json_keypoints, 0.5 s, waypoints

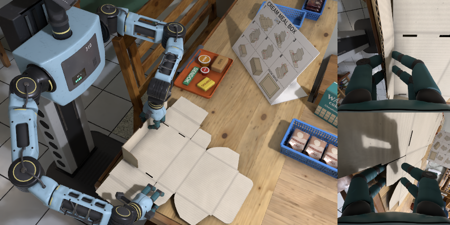R 551 -230 33, 8 78 -62, 7 62 78, 31, tips 19 -23 131, 19 23 131, -19 23 131, -19 -23 131. L 395 20 85, -17 2 -99, 98 -10 -17, 0, tips 18 1 129, 19 -11 129, -19 -11 130, -19 2 129. Base. Camera 850 -695 1139, -30 57 -76, 88 48 1
{"right": {"points": [541.3, -323.2, 107.2, 549.0, -245.3, 12.7, 552.3, -214.0, 52.4], "thumb": [18.6, -23.4, 130.9], "index": [18.6, 23.5, 131.1], "middle": [-18.6, 23.4, 131.0], "ring": [-18.6, -23.3, 131.2]}, "left": {"points": [415.5, 17.0, 203.0, 405.2, 18.8, 83.1, 385.6, 20.9, 86.5], "thumb": [18.4, 1.5, 128.5], "index": [18.6, -11.2, 129.2], "middle": [-18.6, -10.8, 129.7], "ring": [-18.6, 1.7, 128.6]}, "base": [0.0, 0.0, 0.000]}

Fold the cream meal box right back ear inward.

{"right": {"points": [544.2, -272.3, 154.7, 549.1, -222.0, 42.9, 553.3, -181.4, 72.8], "index": [18.6, 23.9, 131.1], "middle": [-18.6, 23.7, 130.9]}, "left": {"points": [394.7, 18.9, 149.6, 397.2, 19.5, 29.2, 377.3, 21.5, 30.5], "thumb": [18.0, -14.0, 119.2], "index": [18.6, 18.9, 109.9], "middle": [-18.6, 20.6, 109.7], "ring": [-18.6, -25.7, 108.6]}}
